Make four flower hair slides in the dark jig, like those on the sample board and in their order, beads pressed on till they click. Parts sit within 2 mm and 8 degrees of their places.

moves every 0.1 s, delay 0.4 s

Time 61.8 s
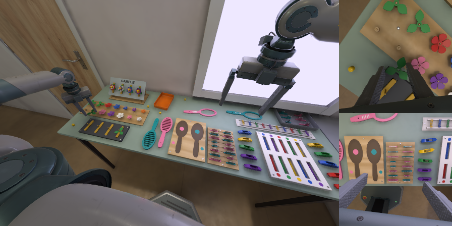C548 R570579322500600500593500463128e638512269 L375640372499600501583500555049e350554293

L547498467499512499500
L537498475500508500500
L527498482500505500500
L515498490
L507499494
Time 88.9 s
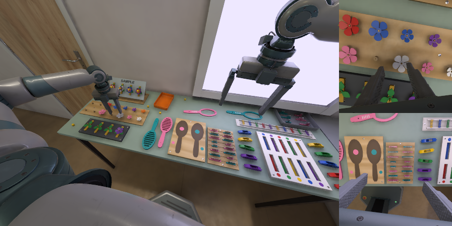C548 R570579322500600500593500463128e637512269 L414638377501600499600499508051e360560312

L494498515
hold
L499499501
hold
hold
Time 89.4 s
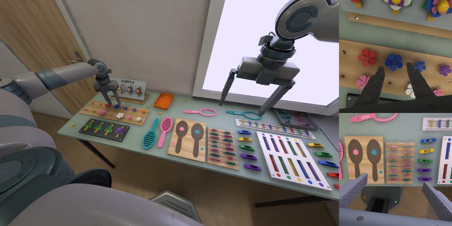C548 R570579322500600500593500463128e637512269 L408638392501600499600499508051e365561318

L501505499
L501511500
L501516500
L500517500
L500515499
L500511499
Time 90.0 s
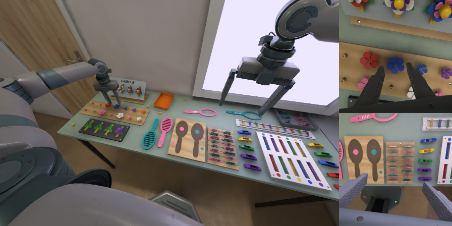C548 R570579322500600500593500463128e637512269 L407640394500600500600500508051e366561320

L501506499
hold
hold
hold
L500498499500500500491
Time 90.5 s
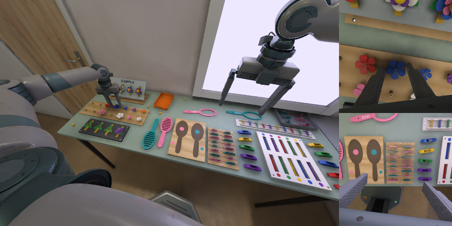C548 R570579322500600500593500463128e637512269 L407646394500600500600500508051e367563320

hold
hold
hold
L501495498
L501488498
L501483489
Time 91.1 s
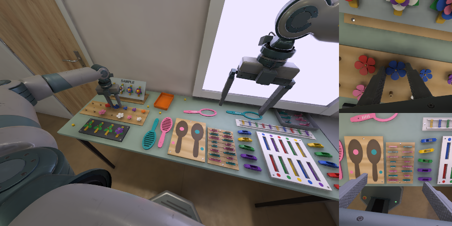C548 R570579322500600500593500463128e637512269 L407646394500600500600500508045e367563320

L502481474
L503484456
L503487443
L504491435
L504493433
L504495435
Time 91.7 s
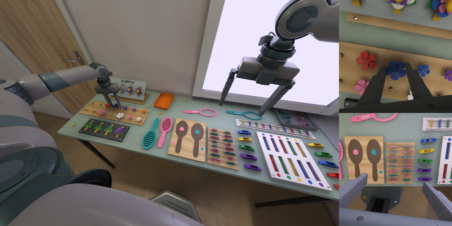C548 R570579322500600500593500463128e637512269 L407643391500600500600500508045e365562318

L504496441
L504497451
L503498463
L502498476
hold
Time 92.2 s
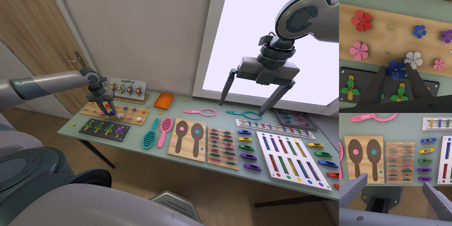C548 R570579322500600500593500463128e637512269 L409639365500600501600500508045e353556299

L501499494
hold
hold
hold
hold
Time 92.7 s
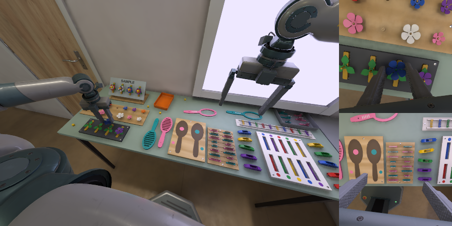C548 R570579322500600500593500463128e637512270 L409638353500600500600500508045e350554294

hold
L501500492
L502502485
L502506480
L502509481
L501509487
L501508493
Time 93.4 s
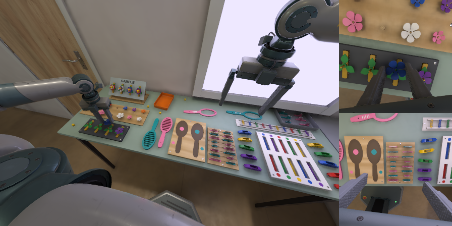C548 R570579322500600500593500463128e637512269 L409639351500600500600500508045e350553293

L500506497
L500505499
L500503499
hold
hold
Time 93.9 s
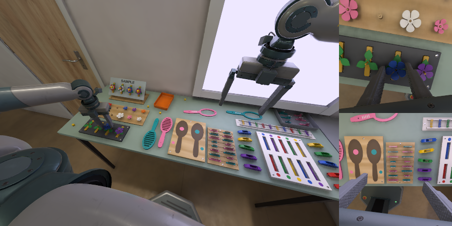C548 R570579322500600500593500463128e637512270 L410642346500600500600500508045e349553291

L501499499
hold
hold
L500504499
L500508499
hold
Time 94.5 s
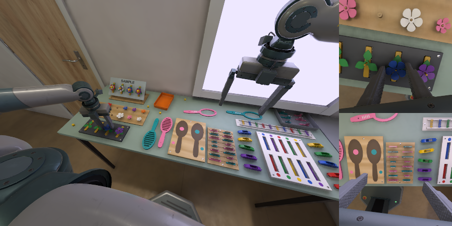C548 R570579322500600500593500463128e637512270 L410644346500600500600500508045e349553291

L501504499501500500510
L501500499501500500506
hold
hold
L500498499
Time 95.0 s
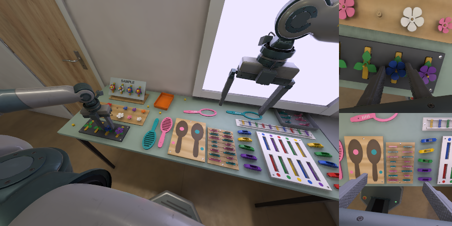C548 R570579322500600500593500463128e637512269 L410646346500600500600500508045e349553292

L500492499
L501486501500499500500
L506480513500497500500
L511479527500495500500
L517483542500491500500
L520489550500489500500
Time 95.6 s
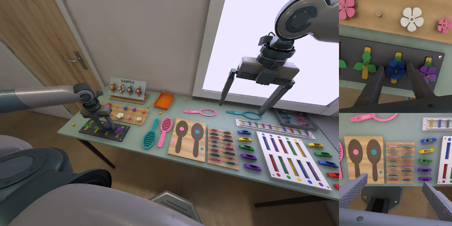C548 R570579322500600500593500463128e637512269 L410644346500600500600500508051e349553291

L521494550500489500500
L518497545500491500500e523512541
L514498534500493500500e519507531
L509498523
L505498512501498501500
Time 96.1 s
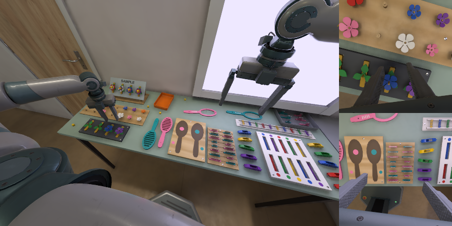C548 R570579322500600500593500463128e637512269 L415639360500600500598500518051e353556300

hold
L502499501
hold
hold
hold
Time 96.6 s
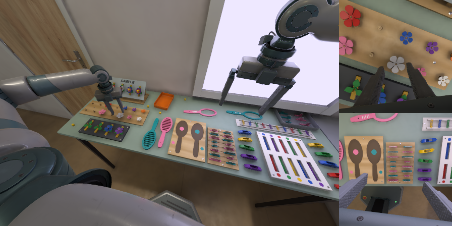C548 R570579322500600500593500463128e637512269 L420638372500600499597500526051e360559312

L500505499
L500511499
L500516500
L500517500
L500515500
L500511499
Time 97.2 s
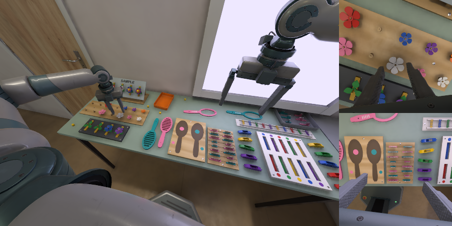C548 R570579322500600500593500463128e637512269 L420639372500600500597500526051e361560312

L500506498
hold
hold
hold
L500499499500500500491
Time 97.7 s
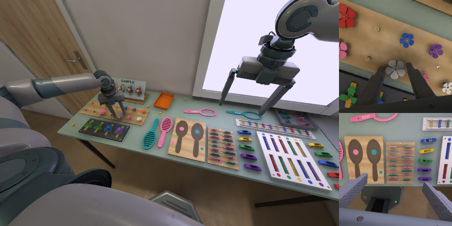C548 R570579322500600500593500463128e637512269 L420646372500600500597500526051e361561313

hold
hold
hold
L500495499
L500488499
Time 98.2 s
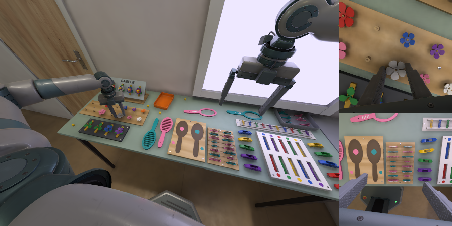C548 R570579322500600500593500463128e637512269 L420646372500600500597500526045e361561313

L492482494500501500500
L478480485500504500500
L462483476500507500500
L450487469500510500500
L447491467500511500500
L450493468500511500500
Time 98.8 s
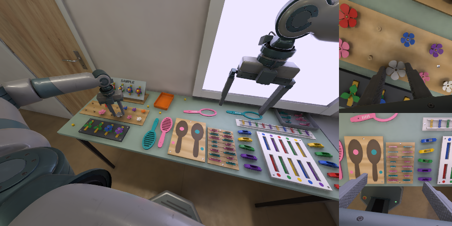C548 R570579322500600500593500463128e637512269 L417642371500600500597500525045e359560310

L459495474500508500500
L469496481500505500500
L480497487500503500500
L490498493
hold
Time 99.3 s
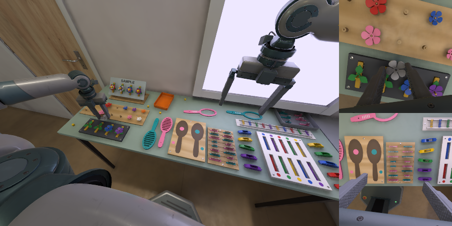C548 R570578322500600500593500463128e638512270 L397638360500600500599500511045e349553291

hold
hold
hold
hold
hold
L501500491
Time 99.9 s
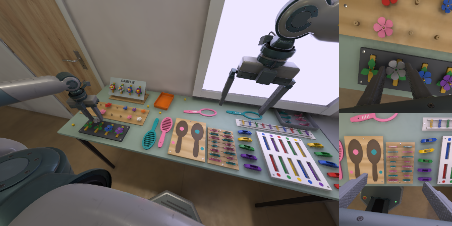C548 R570579322500600500593500463128e637512269 L392638356500600500600500508045e347551286

L502503484
L502506480
L501509482500499500500
L501509488
L500508493
L501506497
L501505498
